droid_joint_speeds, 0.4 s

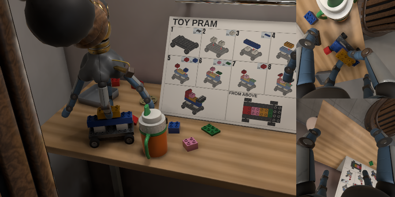R joints 70 38 -90 97 38 -95 -66, 603 -336 220, 0 0 -100, 0 100 0, 195, tips 0 -110 179, 109 0 179, 0 109 179, -109 0 179. L joints -88 42 130 105 -32 -77 -3, 431 214 96, 0 1 -100, -76 -64 -1, 25, tips 0 22 178, 116 0 177, 0 -22 178, -123 0 175. Torso joints 627. Base. Camera -314 -594 716, 66 58 -48, 62 -78 -10

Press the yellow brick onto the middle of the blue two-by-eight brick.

[0.00, 0.00, 0.00, 0.00, 0.00, 0.00, 0.00, 0.00, 0.000, 0.000, 0.000, 0.000, 0.000, 0.000, 0.000, 0.000, 0.000, 0.000, 0.000, 0.000, 0.01, -0.02, 0.01, -0.05, 0.01, 0.04, 0.01, 0.95, 0.000, 0.000, 0.000, 0.000, 0.000, 0.000, 0.000, 0.000, 0.000, 0.000, 0.000, 0.000, 0.000, 0.000, 0.000, 0.000]
